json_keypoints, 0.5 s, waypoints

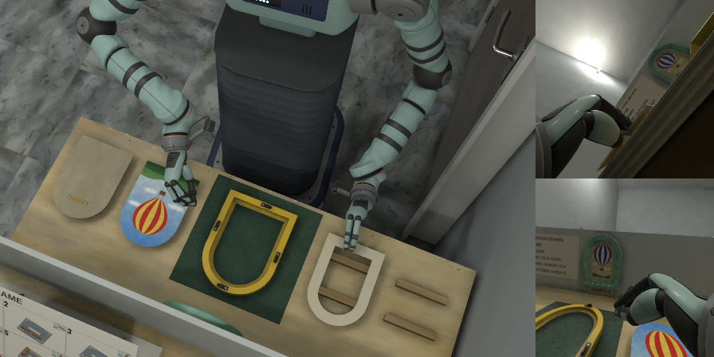R 498 -82 115, 45 62 -64, 89 -28 36, 0, tips 12 37 103, 19 43 105, 3 41 105. L 467 278 23, 93 7 -37, -37 4 -93, 2, tips 13 -31 105, 18 -45 106, 4 -46 105. Base. Camera 992 182 1577, -37 -8 -92, -28 96 3
{"right": {"points": [443.4, -155.7, 192.0, 488.9, -79.0, 111.1, 506.7, -84.6, 118.3], "thumb": [12.1, 36.5, 103.2], "index": [18.5, 43.4, 105.4], "middle": [3.5, 41.0, 105.1]}, "left": {"points": [355.4, 269.2, 66.8, 462.5, 278.6, 12.3, 470.7, 277.7, 32.8], "thumb": [12.5, -31.1, 105.1], "index": [17.9, -45.4, 106.4], "middle": [3.7, -46.0, 105.3]}, "base": [0.0, 0.0, 0.000]}

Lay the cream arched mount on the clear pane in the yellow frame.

{"right": {"points": [443.7, -155.3, 192.1, 489.1, -78.5, 111.2, 506.9, -84.1, 118.4], "thumb": [12.0, 38.6, 103.0], "index": [18.2, 41.7, 104.8], "middle": [3.2, 40.8, 104.6]}, "left": {"points": [350.9, 269.9, 86.8, 465.9, 278.4, 52.1, 470.1, 278.0, 71.6], "thumb": [18.7, -70.0, 80.4], "index": [15.1, -16.8, 90.0], "middle": [4.2, -33.3, 97.8]}, "base": [-0.1, 0.0, 0.000]}
